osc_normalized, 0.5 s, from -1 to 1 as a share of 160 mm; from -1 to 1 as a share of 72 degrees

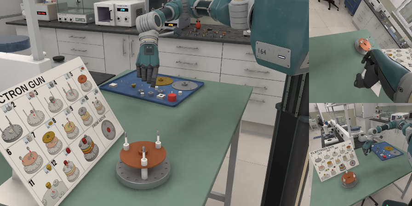R 391 -220 161, 1 1 -100, 44 90 1, 22, tips 16 20 106, 17 71 107, 7 43 73, -10 40 66, -21 39 59. Base. Camera 805 635 523, -40 -82 -41, -90 44 -1

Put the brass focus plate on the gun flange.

[-0.381, -0.657, 0.002, -0.001, 0.000, -0.120, 0.55, 0.007, 0.005, 0.008, 0.002, 0.019, 0.010, 0.001, 0.000, 0.008, 0.000, 0.000, 0.000, 0.002, 0.002, 0.008, 0.000, 0.000, 0.000]
